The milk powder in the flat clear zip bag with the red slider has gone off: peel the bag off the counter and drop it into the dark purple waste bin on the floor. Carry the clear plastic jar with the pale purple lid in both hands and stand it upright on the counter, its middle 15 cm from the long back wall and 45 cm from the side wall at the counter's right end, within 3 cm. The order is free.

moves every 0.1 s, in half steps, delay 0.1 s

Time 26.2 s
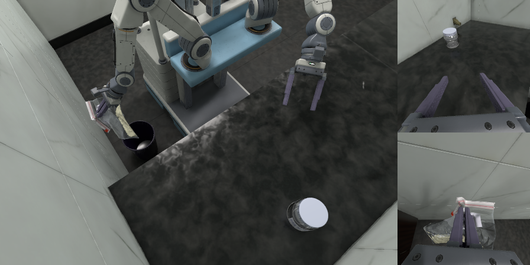C565 R391714374435573479454484587004e460599406 L581664349480559421403501525078e578591460

R479640576509526504500
R482640574509524504500
R484640575509520504500
R483638577509520504500
R485636578509518504500
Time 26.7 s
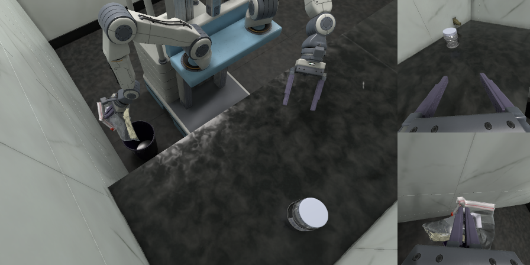C565 R386741388432573494468477592004e439619397 L581664349480559422403501525078e578591460

R485634578509516504500
R488626575509514504500
R488616568507512503500
R491598561506510502500
R492584553506508502500
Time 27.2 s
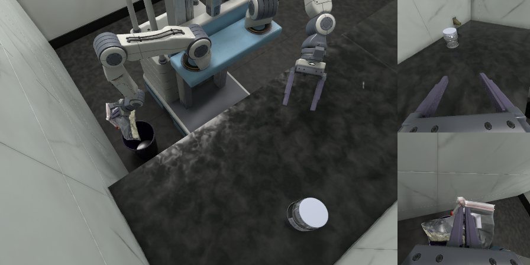C565 R383766402430571505478472593003e425645397 L581664349480559422403501525078e578591460

R494564543504506501500
R497550531504504501500
R498530521
R500516511
hold
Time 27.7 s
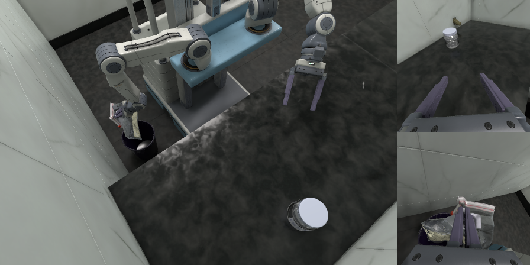C565 R382777409429570509481469593003e420659400 L581664349480559421403501525078e578591460

hold
hold
hold
hold
hold
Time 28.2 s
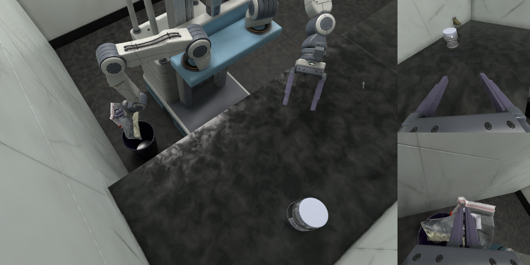C565 R383777410429570509482469593003e420659401 L581664349480559421403501525078e578591460

hold
hold
hold
hold
hold
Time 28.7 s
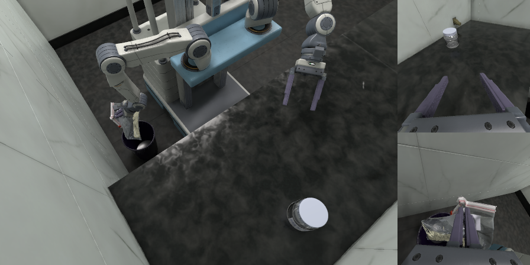C565 R383777410429570509482469593003e420659401 L581664349480559421403501525078e578591460

hold
hold
hold
hold
hold
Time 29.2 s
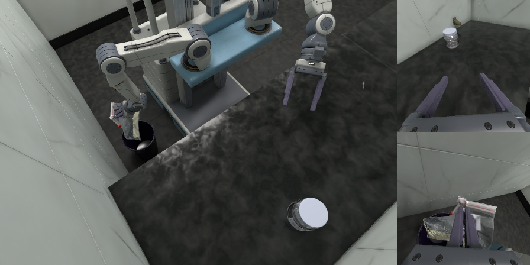C565 R383777410429570509482469593003e420659401 L581664349480559421403501525078e578591460

hold
hold
hold
hold
hold
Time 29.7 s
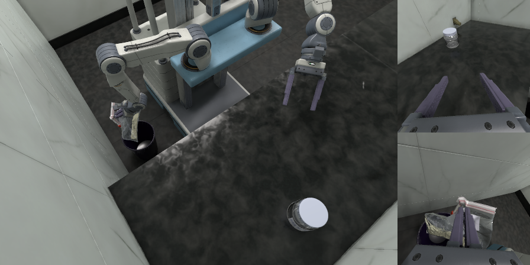C565 R383777410429570509482469593003e420659400 L581664349480559421403501525078e578591460

hold
hold
hold
hold
hold
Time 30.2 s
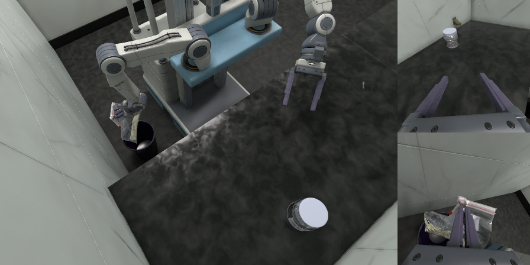C565 R383777410429570509482469593003e420659400 L581664349480559421403501525078e578591460

hold
hold
hold
hold
hold
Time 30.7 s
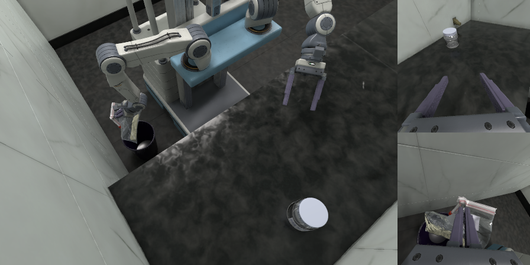C565 R383777410429570509482469593003e420659400 L581664349480559421403501525078e578591460

hold
hold
hold
hold
hold
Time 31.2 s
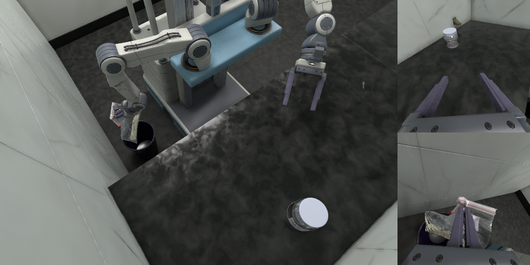C565 R383777410429570509482469593003e420659400 L581664349480559421403501525078e578591460

hold
hold
hold
hold
hold
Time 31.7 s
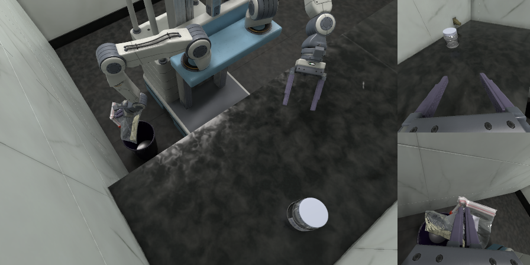C565 R383777410429570509482469593003e420659400 L581664349480559421403501525078e578591460

hold
hold
hold
hold
hold
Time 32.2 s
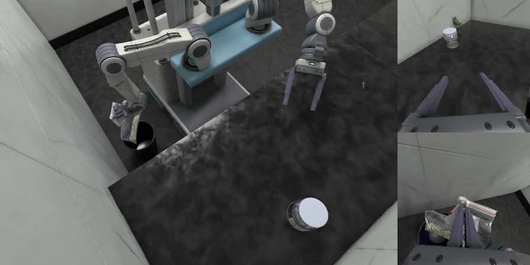C565 R383777410429570509482469593003e420659401 L581664349480559421403501525078e578591460

hold
hold
hold
hold
R497520497
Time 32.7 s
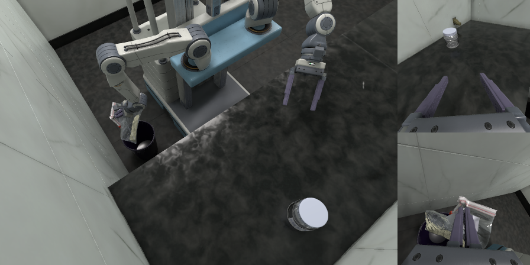C565 R383777410429570509482469593003e420659400 L581664349480559421403501525078e578591460

R496542494
R494570489
R494590487
R492602486
R494608487
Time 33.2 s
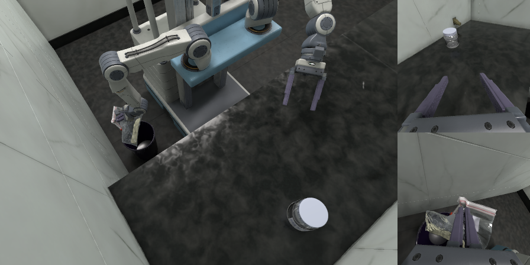C565 R381788408429570510482469593003e419668399 L581664349480559421403501525078e578591460

R495610490
R497610490
R500608483
R505602472
R511588449
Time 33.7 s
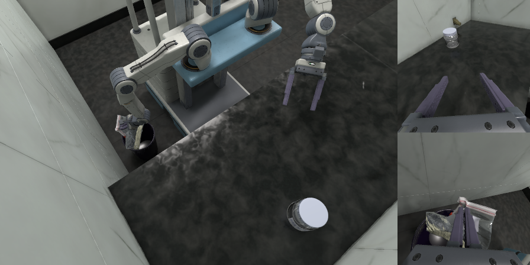C565 R381809406429570510482469593003e422688399 L581664349480559421403501525078e578591460

R519570430
R531554432
R542544448
R545536472
R542528493
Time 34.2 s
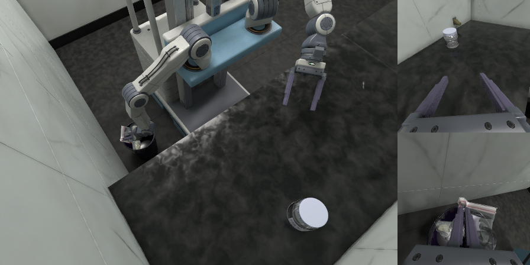C565 R385821395429570510482469593003e432702391 L581664349480559421403501525078e578591460

R530516501
hold
hold
hold
R500500500
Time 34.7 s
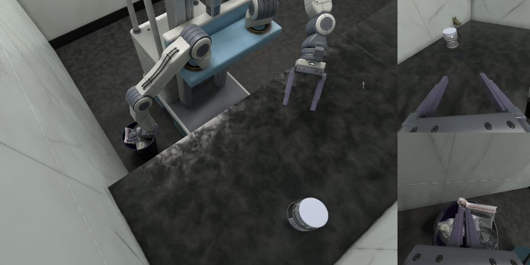C565 R390824395429570509482469593003e435706389 L581664349480559421403501525078e578591460

hold
hold
hold
hold
R500500500
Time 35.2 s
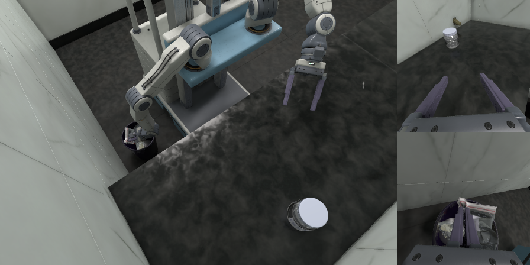C565 R390824395429570509481469593003e435706389 L581664349480559421403501525078e578591460

hold
hold
hold
hold
hold
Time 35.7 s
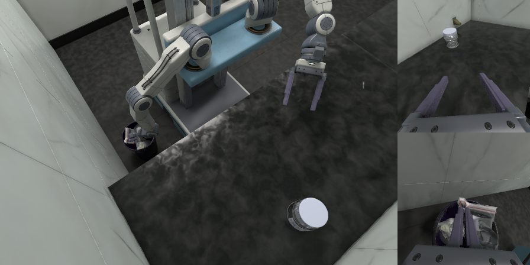C565 R390824395429570509481469593003e435706389 L581664349480559421403501525078e578591460

R500496500500502500540
R500494500500502500540
R500490500500500500540
R500486500500500500537
R499478502
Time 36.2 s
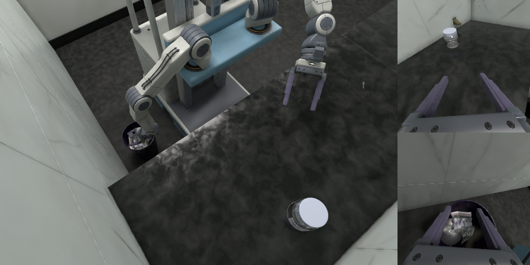C565 R390823395429570510482469593077e435705388 L581664349480559421403501525078e578591460

R499468504
R496450509
R492430516
R486412531
R479398543
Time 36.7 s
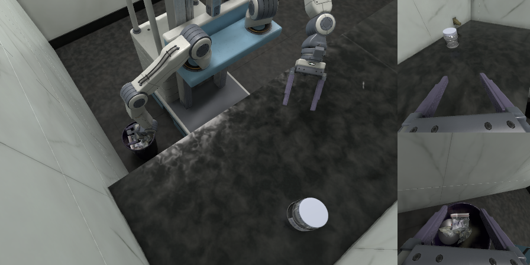C565 R389815396429570510482469593080e432698388 L581664349480559421403501525078e578591460

R472392556
R469394563
R472410562
R475430553
R484456535
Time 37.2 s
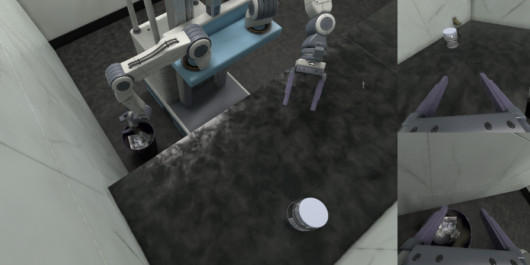C565 R384796406430570510482469593080e422679396 L581664349480559421403501525078e578591460

R491476518
hold
hold
hold
hold
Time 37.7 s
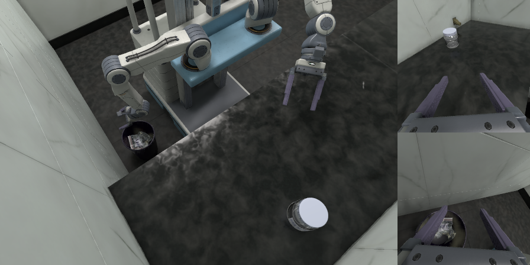C565 R383791410429570510482469593080e419674400 L581664349480559421403501525078e578591460

hold
hold
hold
hold
hold
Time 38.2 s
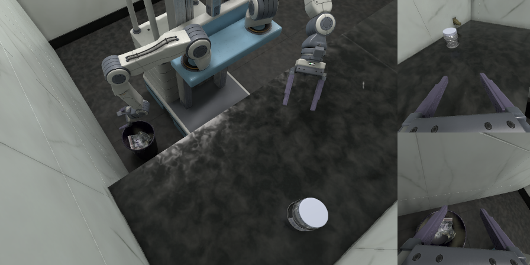C565 R383791410429570510482469593080e419674400 L581664349480559421403501525078e578591460

hold
hold
hold
hold
hold
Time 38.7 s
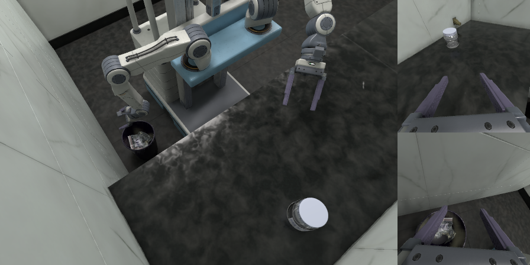C565 R383791410429570510482469593080e419674400 L581664349480559421403501525078e578591460

hold
hold
hold
hold
hold
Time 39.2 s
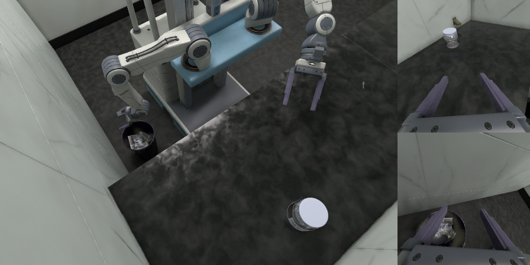C565 R383791410429570510482469593080e419674400 L581664349480559421403501525078e578591460

done
